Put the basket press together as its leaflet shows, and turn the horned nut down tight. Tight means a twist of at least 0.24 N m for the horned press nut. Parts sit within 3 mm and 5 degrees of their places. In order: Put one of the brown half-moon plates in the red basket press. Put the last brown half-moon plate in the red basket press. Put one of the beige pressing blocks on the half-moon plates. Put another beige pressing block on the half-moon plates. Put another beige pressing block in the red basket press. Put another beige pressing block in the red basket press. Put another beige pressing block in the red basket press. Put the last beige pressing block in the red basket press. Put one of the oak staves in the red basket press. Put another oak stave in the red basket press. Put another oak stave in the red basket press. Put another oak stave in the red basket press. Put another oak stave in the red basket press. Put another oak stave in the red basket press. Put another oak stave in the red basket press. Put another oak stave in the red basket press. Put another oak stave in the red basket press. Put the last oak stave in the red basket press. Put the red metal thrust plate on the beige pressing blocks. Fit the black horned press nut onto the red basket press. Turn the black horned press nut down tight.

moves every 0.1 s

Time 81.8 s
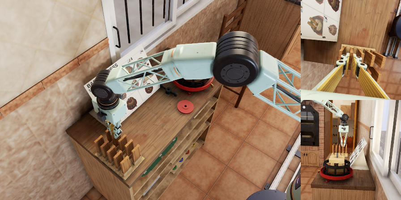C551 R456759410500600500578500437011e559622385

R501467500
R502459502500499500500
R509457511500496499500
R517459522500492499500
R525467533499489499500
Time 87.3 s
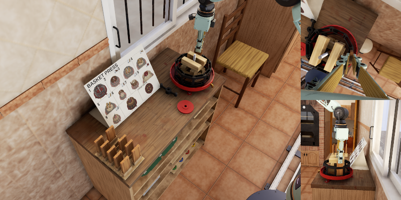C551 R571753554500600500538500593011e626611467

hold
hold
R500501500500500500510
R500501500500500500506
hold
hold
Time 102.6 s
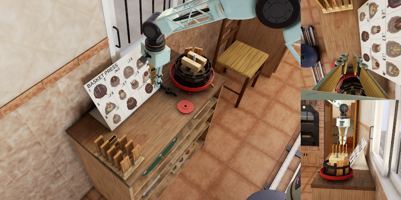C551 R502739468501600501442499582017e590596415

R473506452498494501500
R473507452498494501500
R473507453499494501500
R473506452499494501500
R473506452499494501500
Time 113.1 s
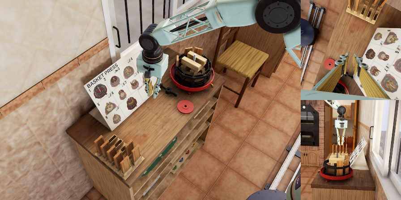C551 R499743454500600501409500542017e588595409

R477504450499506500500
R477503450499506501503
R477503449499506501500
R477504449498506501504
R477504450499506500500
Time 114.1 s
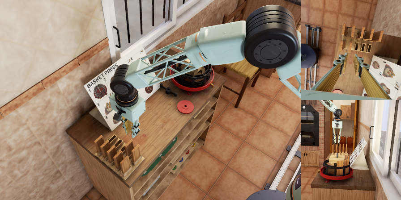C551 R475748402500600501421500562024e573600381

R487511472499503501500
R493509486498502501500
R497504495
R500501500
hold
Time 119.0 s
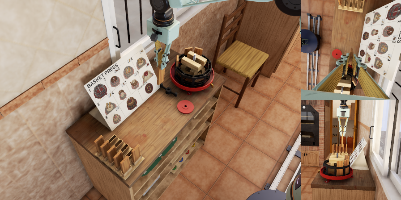C551 R512714482500600499423500564011e602587419

R522488550
R522489549
R523489549
R523489550
R523490550
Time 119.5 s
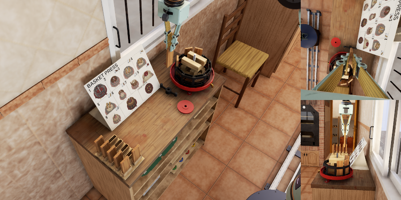C551 R525708508500600499423500564011e609591432

R523491550
R523493550
R523495550
R522499550
R521505548
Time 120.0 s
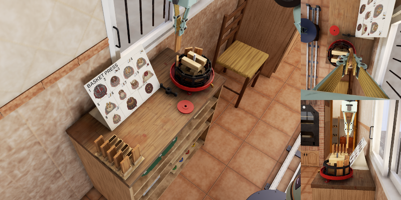C551 R537704534500600499423501564011e613599447

R519512543
R513524530502501500500
R507534515
R502544505
R500548500
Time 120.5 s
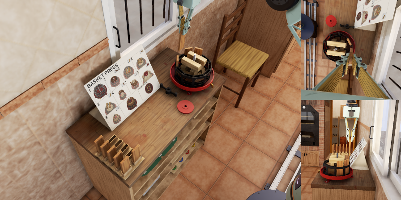C551 R543718548500600499424500565011e614609457

R499541499
R499527498
R500512499500500500500
R500504499
hold
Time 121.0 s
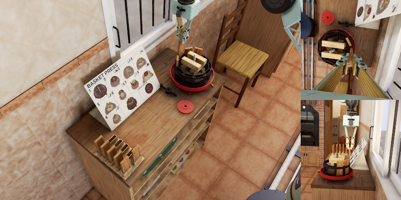C551 R543731548500600500424500565011e613612459

hold
R500504500
R500508501
R500513501
R500517500
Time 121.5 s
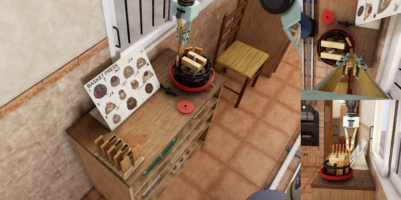C551 R543734548500600500424501565011e612614459

R500528500
R500537500
R500536500
R500528500
R500518500501500501500
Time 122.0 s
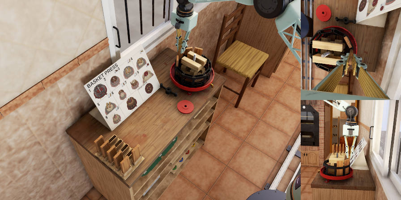C551 R543750548500600499424501565011e610620462

R500514500
R500508500
hold
hold
R500501500500500500510
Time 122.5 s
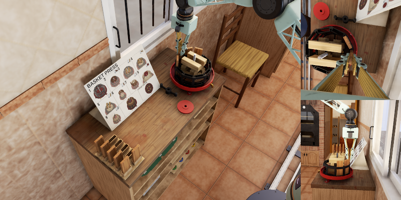C551 R543753548500600500424500565011e610621463

R500501500500500500506
hold
hold
R500498500
R500490500
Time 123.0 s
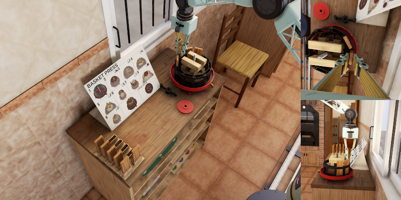C551 R543753548500600500424500565017e610621463

R500480499
R500470499
R499466496
R493470484
R488479468
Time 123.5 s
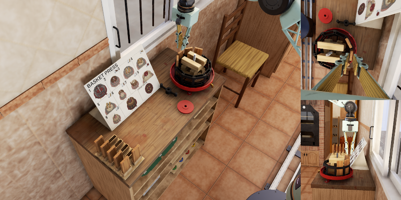C551 R542740545499600500424499565017e612613458

R482488455
R480494448
R479498446
R479500446
R479502446
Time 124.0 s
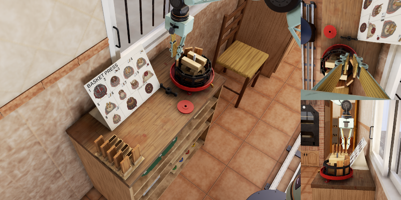C551 R532737519500600501424499565017e607600442

R478503447
R479504446
R479504446
R479504446
R479505447
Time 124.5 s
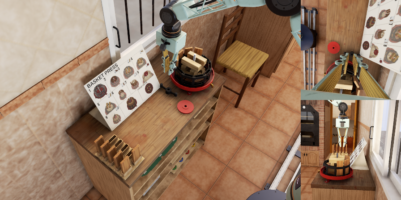C551 R520739491500600501424499565017e601594427

R479504447498499500500
R479504446
R479505446
R479505447
R480504447
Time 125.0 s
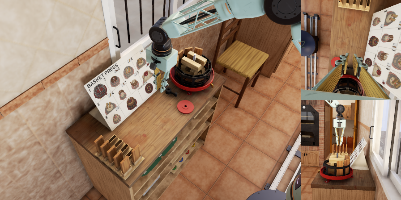C551 R509741463500600501423499564017e594591412

R479504447
R479504446
R479504446
R479505447
R479504447
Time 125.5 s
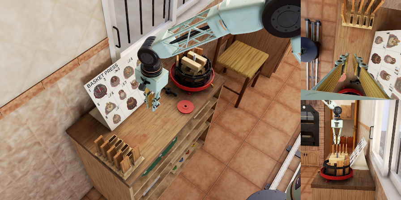C551 R498743435500600501423500564017e587590397

R479505447499499500503
R479504446499499500504
R479505446
R479506447499500501504
R480508448
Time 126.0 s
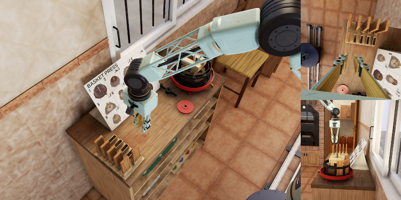C551 R487746407501600501423500564024e579592382

R481510450
R485512463
R490512477
R496508491
hold
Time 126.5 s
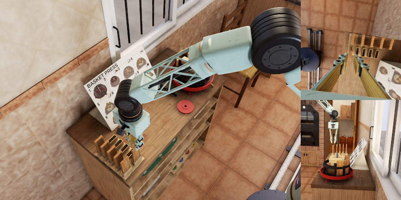C551 R480751390501600501423500564024e574597373

hold
hold
R500505500
R500510500
R500518501
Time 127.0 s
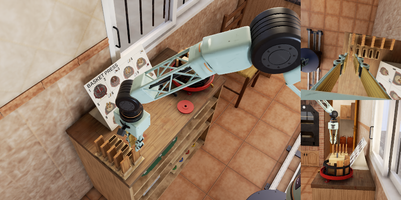C551 R480753390500600500423500563024e573597373

R500521501
R500519500500499500500
R500514500
R500506500
R500502500
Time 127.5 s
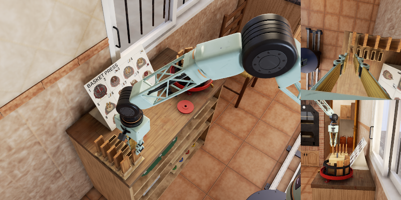C551 R480761390500600500422500563024e570602374

hold
R500500500500500500476
hold
hold
hold
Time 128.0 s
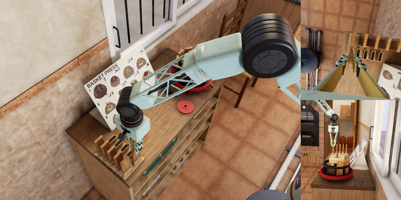C551 R480761390500600500422500563011e570602374

hold
hold
R500498500
R500491500
R500481500
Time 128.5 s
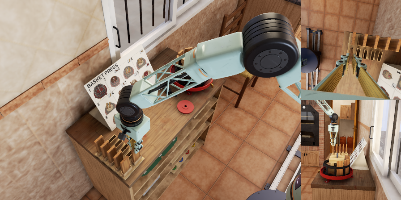C551 R480759390500600500422500563011e571601374

R501467500
R502458503500501500500
R506455512500505500500
R510459523499510499500
R515467535499515499500
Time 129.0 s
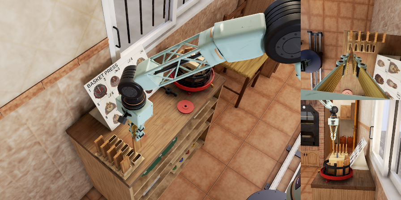C551 R484738397499600500429499570011e580590375

R519475541499517499500
R520480544500518499500
R520482544501518499500
R520483544501519499500
R521485544501519499500
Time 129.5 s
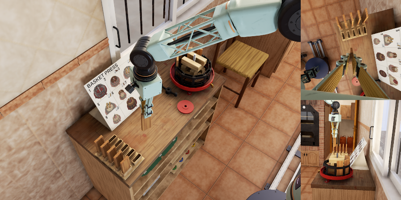C551 R494728419499600499456500590011e590583386

R521487545501518499500
R521488544501518499500
R520490544501519499500
R520492544501519499500
R520494544501518499500
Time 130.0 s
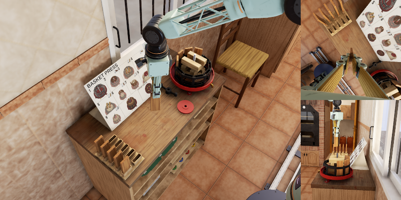C551 R505722443500600499489501599011e598580397

R520495544501518500500
R520497544501518500500
R520498544501519499500
R520499544501519499500
R520500544501518499500
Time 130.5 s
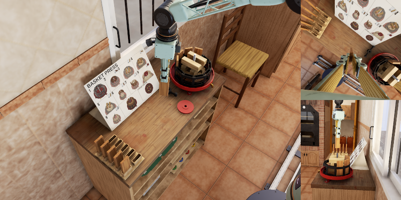C551 R516721466500600499523501597011e603581409

R521502544501518500500
R521504544501519500500
R520504544501519500500
R520505544501518500500
R520505544501518499500
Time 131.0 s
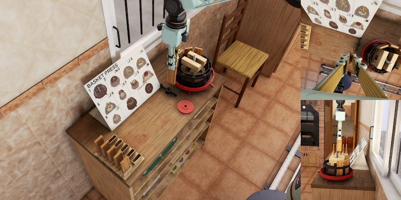C551 R527723489500600499554501584011e608584422

R520506544502518499500
R520507544502519499500
R520508544501518500500
R520509543501518500500
R519511541501517500500
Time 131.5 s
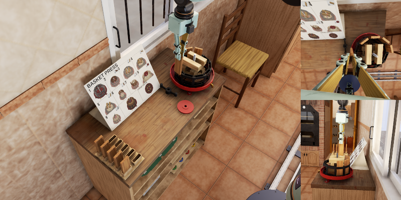C551 R537727512500600498579501561011e612591436

R515511531502513500500
R509511520502508500500
R504507508502504500500
hold
hold
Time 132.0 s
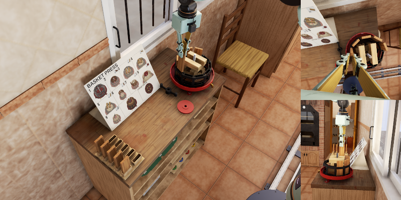C551 R541731519500600500585500552011e613594441

R499499500
hold
R499500500
R499501500500499499500
R499504500
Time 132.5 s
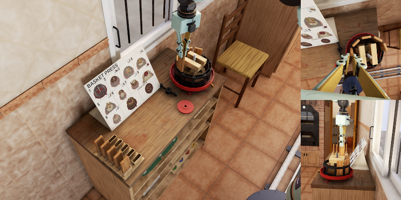C551 R541731519501600500585499553011e613594441

R500508499
R501515499
R500522500
R500532501
R500537500
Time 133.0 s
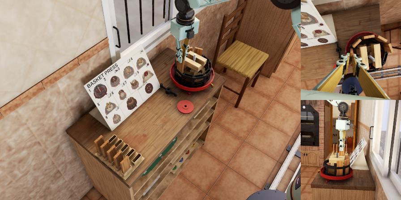C551 R541743519501600500585499553011e610599444

R500531500
R500523500
R500515500
R500513500
R500507500
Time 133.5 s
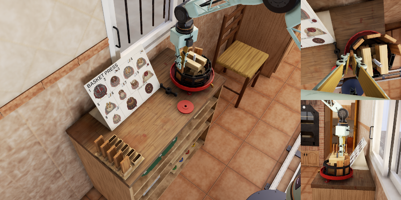C551 R541753519501600500585499553011e608604446

hold
hold
R500500500500500500510
R500500500500500500506
hold
hold
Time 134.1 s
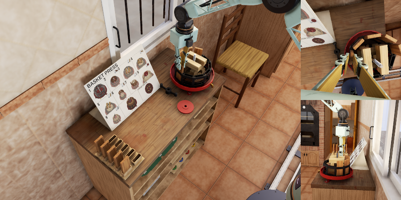C551 R541753519501600500585499553017e608604447

R500499500
R500491500
R500482499
R499473498
R495472495500502500500
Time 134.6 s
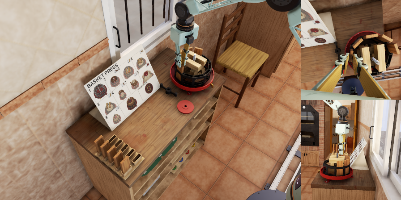C551 R541747518501600500585499553017e609601445

R486476483500505500500
R477484470500509500500
R469492460500511500500
R466497456500512500500
R465501455499513500500
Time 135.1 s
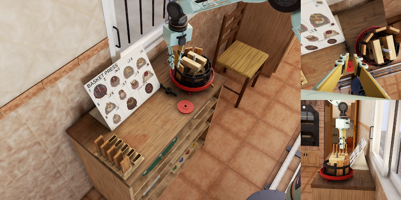C551 R528739503500600501592499539017e604595434

R465502455499513500500
R466501456499513500500
R466501455499513501500
R465502455499513501500
R465502455499512501500
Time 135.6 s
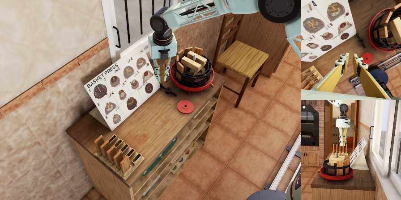C551 R510740480501600501599499516017e594596421

R465502456499512501500
R466502455499513501500
R466503455499513501500
R466503456499512501500
R466504456499512501500
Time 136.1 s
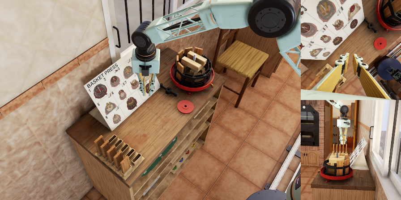C551 R492741456501600501600499492017e583599409

R465504456499513501503
R465504455499513501500
R465504455500512501500
R466504455500512501500
R465505456499513501500
